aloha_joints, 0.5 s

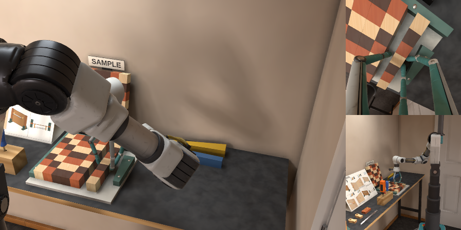R joints 20 40 -43 116 44 -97 153, 446 -207 39, 1 5 -100, -23 -97 -5, 37, tips 0 -45 200, 13 8 199, -13 7 199. Torso joints 491. Base. Camera -566 -449 878, 85 2 -53, 4 -100 2
[0.340, 0.699, -0.757, 2.031, 0.763, -1.696, 2.677, 0.21, 0.000, -0.045, 0.200, 0.013, 0.008, 0.199, -0.013, 0.007, 0.199, 0.491, 0.000, 0.000, 0.000]

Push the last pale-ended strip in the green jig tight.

[0.163, 0.795, -0.528, 2.047, 1.002, -1.374, 2.509, 0.21, 0.000, -0.044, 0.200, 0.013, 0.008, 0.199, -0.013, 0.007, 0.199, 0.491, 0.000, 0.000, 0.000]
